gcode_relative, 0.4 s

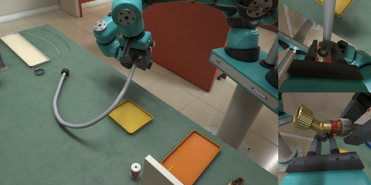R 685 -27 171, -45 89 -6, 83 44 33, 25. L 725 -1 215, -32 -6 -95, 58 -80 -14, 41. Camera 1038 581 617, -37 -67 -64, -90 43 6

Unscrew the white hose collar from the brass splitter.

T1 G91 G1 X0.0 Y0.1 Z0.0 A0.0 B0.0 C0.0 S0.3
T2 G91 G1 X-0.5 Y-0.7 Z-0.3 A-19.4 B-14.3 C3.3 S45.2
